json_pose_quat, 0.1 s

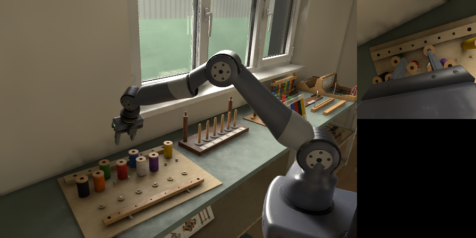R 745 2 161, 37 -22 -90, -50 -87 1, 57. Base. Camera 160 793 649, 37 -85 -38, -91 -40 1
{"arm": {"position": [0.745, 0.002, 0.161], "rotation": [0.060, 0.942, -0.251, 0.214], "gripper": 0.057}, "base": [0.000, 0.000, 0.000]}

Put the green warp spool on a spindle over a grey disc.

{"arm": {"position": [0.776, 0.043, 0.146], "rotation": [0.046, 0.953, -0.182, 0.238]}}
